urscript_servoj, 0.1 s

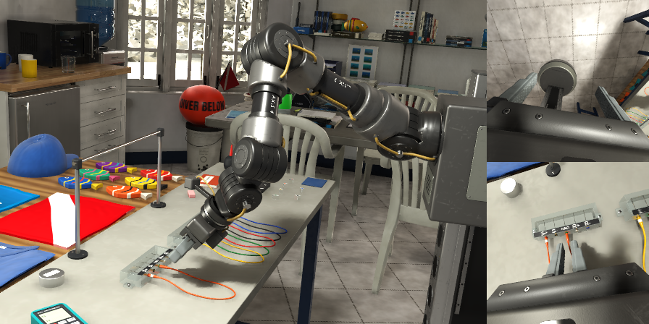R joints -40 132 -8 109 -57 -11 48, 355 -696 54, -9 -60 -79, -99 15 0, 14. L joints 152 -14 -137 81 -25 68 -159, 484 -42 322, 0 0 -100, 0 -100 0, 110. Torso joints 617. Camera 1432 -368 565, -95 -18 -26, -20 98 7
servoj([-0.6956, 2.2980, -0.1475, 1.9043, -0.9992, -0.1941, 0.8371]) # right
rq_move(223) # right
servoj([2.6559, -0.2452, -2.3898, 1.4128, -0.4376, 1.1786, -2.7803]) # left
rq_move(0) # left
set_torso([0.617])

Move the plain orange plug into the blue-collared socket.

servoj([-0.7328, 2.2789, -0.1473, 1.8738, -0.9804, -0.2225, 0.8259]) # right
